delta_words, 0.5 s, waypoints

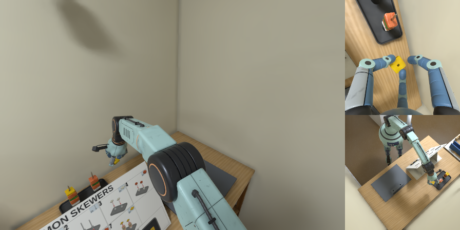R -290 551 590, -39 90 22, 0 -24 97, 32, tips 0 -26 146, 18 11 145, -22 13 146. Base. Camera 738, 0 47 88, 100 0 0

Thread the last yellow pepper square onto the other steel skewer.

R left 93 near 45 tipaway 1 cw 13 tipleft 3 close 15t500503499i500500500m503496499
